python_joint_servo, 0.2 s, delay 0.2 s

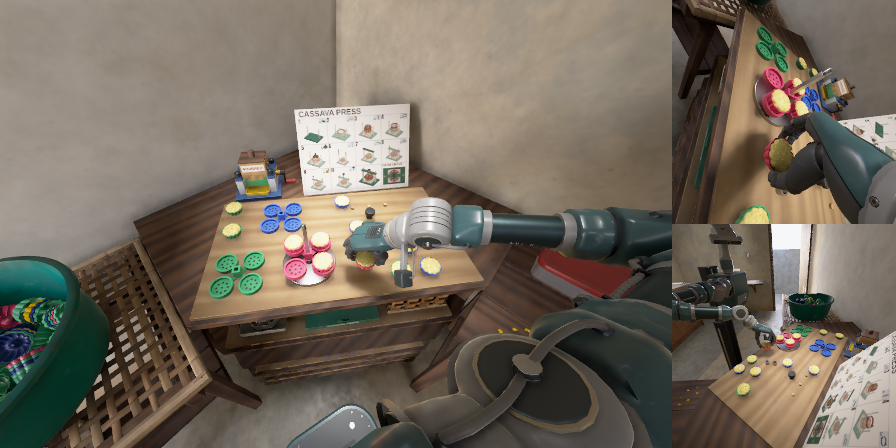R joints 58 98 -74 139 -117 41 -172, 381 -266 79, 14 -17 -98, 76 65 0, 48, tips 15 14 124, 24 77 125, 6 78 125, -9 41 57, -21 40 53. Torso joints 683. Base. Head -28 46. Camera 122 -43 555, 61 -32 -72, -47 -88 0
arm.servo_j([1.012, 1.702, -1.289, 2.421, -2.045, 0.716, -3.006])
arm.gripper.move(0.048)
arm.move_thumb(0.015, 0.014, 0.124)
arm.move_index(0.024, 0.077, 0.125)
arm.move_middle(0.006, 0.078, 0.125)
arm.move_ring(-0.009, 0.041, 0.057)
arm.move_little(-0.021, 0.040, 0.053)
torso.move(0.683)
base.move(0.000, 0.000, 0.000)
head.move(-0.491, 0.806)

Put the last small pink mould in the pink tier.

arm.servo_j([0.422, 1.708, -0.619, 2.392, -1.937, 0.724, -3.010])
arm.gripper.move(0.033)
arm.move_thumb(0.015, 0.029, 0.122)
arm.move_index(0.023, 0.069, 0.124)
arm.move_middle(0.006, 0.070, 0.124)
arm.move_little(-0.021, 0.041, 0.052)
head.move(-0.490, 0.806)
